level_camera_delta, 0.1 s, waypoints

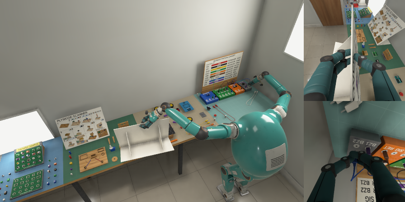R 1002 1401 1792, -25 83 49, -82 10 -57, 0, tips 0 -7 144, 12 -3 141, -12 12 147. L -166 1089 979, -78 62 -11, -16 -2 99, 0, tips 0 5 145, 12 -11 145, -12 -7 145. Base. Camera 2305, -6 66 75, 100 8 0

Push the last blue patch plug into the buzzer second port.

R499508498495500500500t500524486i500487492m500466480 L501500499t500474483i500522489m500527483 B500500500
